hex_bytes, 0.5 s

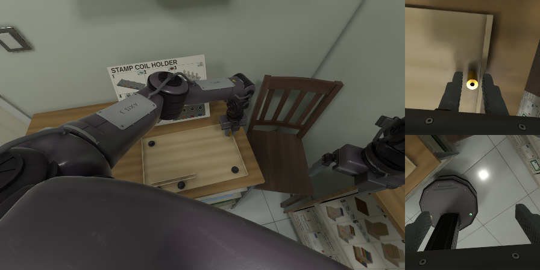R 342 432 132, 0 100 0, 93 0 -38, 110. L 130 691 441, 0 100 0, 97 0 22, 25. Base. Head 22 58. Camera 725, 0 85 53, 100 0 0

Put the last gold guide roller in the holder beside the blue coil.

8008008008008008000007FB80080E80B7FF801FFD800800800800800
